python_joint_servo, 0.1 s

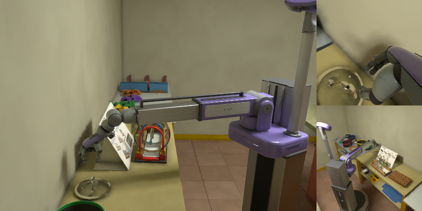R joints 12 89 287 -5 -52 9, 912 -188 996, 1 0 -100, 94 -34 1, 36, tips 15 22 122, 24 73 123, 6 73 123, -9 31 78, -18 32 70. Torso joints 707. Base. Camera 1301 1057 1659, -49 -82 -29, -86 51 2
arm.servo_j([0.218, 1.557, 0.287, -0.094, -0.911, 0.163])
arm.gripper.move(0.036)
arm.move_thumb(0.015, 0.022, 0.122)
arm.move_index(0.024, 0.073, 0.123)
arm.move_middle(0.006, 0.073, 0.123)
arm.move_ring(-0.009, 0.031, 0.078)
arm.move_little(-0.018, 0.032, 0.070)
torso.move(0.707)
base.move(0.000, 0.000, 0.000)

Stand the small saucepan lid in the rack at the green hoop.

arm.servo_j([0.208, 1.523, 0.287, -0.131, -0.883, 0.224])
arm.move_middle(0.006, 0.074, 0.123)
arm.move_little(-0.018, 0.032, 0.071)
